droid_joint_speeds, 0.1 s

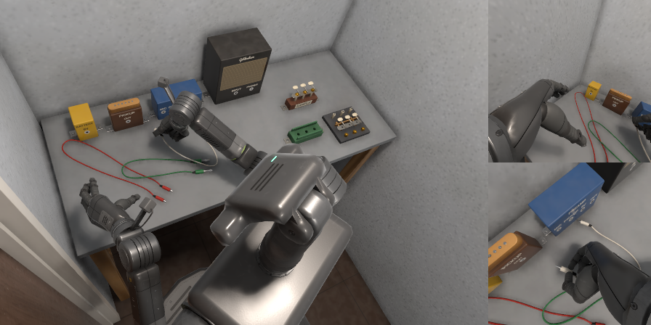R joints 28 20 -12 104 19 -107 119, 514 -236 878, 40 54 -74, 2 -81 -58, 0, tips 18 36 106, 19 55 108, 7 45 63, -10 43 56, -22 42 51. L joints 5 6 -33 134 -16 -68 73, 423 14 977, 49 -63 -60, -87 -44 -23, 96, tips 15 12 123, 21 -106 124, 4 -106 125, -13 -107 122, -28 -104 102. Torso joints 310. Base. Camera 13 231 1854, 20 -50 -85, -79 -59 16

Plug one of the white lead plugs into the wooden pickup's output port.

[0.41, -0.49, -0.16, -0.75, -0.34, -0.06, 0.92, 1.00, 0.000, 0.000, 0.000, 0.000, 0.000, 0.000, 0.000, 0.000, 0.000, 0.000, 0.000, 0.000, 0.000, 0.000, 0.000, 0.00, 0.00, 0.00, 0.00, 0.00, -0.01, 0.00, 0.00, 0.000, 0.000, 0.000, 0.000, 0.000, 0.000, 0.000, 0.000, 0.000, 0.000, 0.000, 0.000, 0.000, 0.000, 0.000, -0.002, 0.000, 0.000, 0.00]
